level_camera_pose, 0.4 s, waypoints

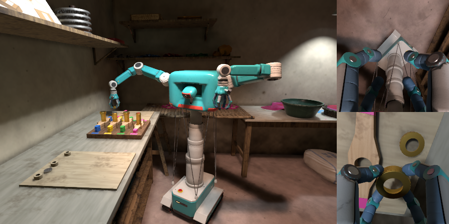R -512 402 1781, 0 100 0, -78 0 63, 39, tips 0 -26 122, 27 0 122, 0 27 122, -26 0 122. L 314 260 1116, 1 100 1, -59 1 -81, 45, tips 0 29 124, 30 0 123, 0 -29 123, -30 0 123. Base. Camera 499, 0 25 97, 100 1 0
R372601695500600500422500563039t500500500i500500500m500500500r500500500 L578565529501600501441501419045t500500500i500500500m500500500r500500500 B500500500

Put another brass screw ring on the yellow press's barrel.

R381592661501600499407501538025t500514494i478500490m500480491r520500491
